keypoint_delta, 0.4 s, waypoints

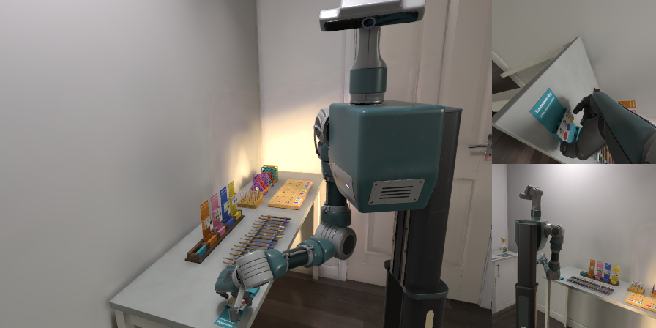R -57 599 744, 22 87 45, -89 0 45, 39, tips 15 10 125, 15 84 126, 6 43 74, -10 41 66, -21 39 60. Base. Camera 625, -1 26 97, 100 5 0

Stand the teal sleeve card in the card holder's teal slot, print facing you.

R500511500504500497496501501t500501500i500500500m500500500r500500500l500499500
